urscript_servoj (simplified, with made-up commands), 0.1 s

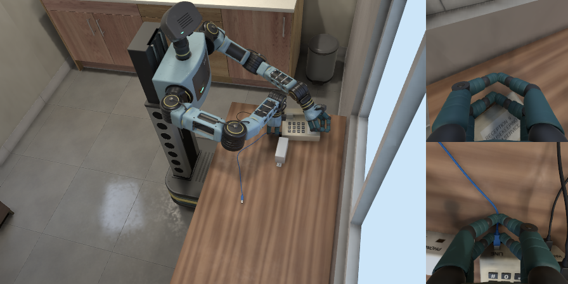R joints 84 19 -101 90 87 -80 -28, 434 -32 27, -8 -4 -100, -17 98 -2, 0, tips 19 -3 131, 19 7 132, -19 11 130, -19 -12 130. L joints 48 8 -47 69 28 -56 106, 670 -2 58, 63 -33 -70, -46 -89 1, 0, tips 19 6 128, 19 -5 127, -19 -6 128, -19 3 122. Torso joints 582. Base. Camera 636 -1090 1422, -27 54 -80, 95 28 -13
right: servoj([1.4616, 0.3259, -1.7634, 1.5781, 1.5251, -1.4033, -0.4825])
right: rq_move(255)
right: set_thumb([0.019, -0.003, 0.131])
right: set_index([0.019, 0.007, 0.132])
right: set_middle([-0.019, 0.011, 0.130])
right: set_ring([-0.019, -0.012, 0.130])
left: servoj([0.8387, 0.1388, -0.8289, 1.2102, 0.4815, -0.9730, 1.8429])
left: rq_move(255)
left: set_thumb([0.019, 0.006, 0.128])
left: set_index([0.019, -0.005, 0.127])
left: set_middle([-0.019, -0.006, 0.128])
left: set_ring([-0.019, 0.003, 0.122])
set_torso([0.582])
set_base([0.000, 0.000, 0.0000])

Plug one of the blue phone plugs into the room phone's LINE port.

right: servoj([1.4578, 0.3051, -1.7562, 1.5213, 1.5335, -1.4073, -0.5192])
right: set_thumb([0.019, 0.022, 0.114])
right: set_index([0.019, -0.031, 0.104])
right: set_middle([-0.019, -0.023, 0.108])
right: set_ring([-0.019, 0.023, 0.108])
left: servoj([0.8287, 0.1430, -0.8334, 1.2015, 0.4789, -0.9626, 1.8386])
left: set_thumb([0.019, 0.010, 0.130])
left: set_index([0.019, -0.009, 0.129])
left: set_middle([-0.019, -0.010, 0.131])
left: set_ring([-0.019, 0.012, 0.128])
set_base([0.000, 0.000, 0.0001])
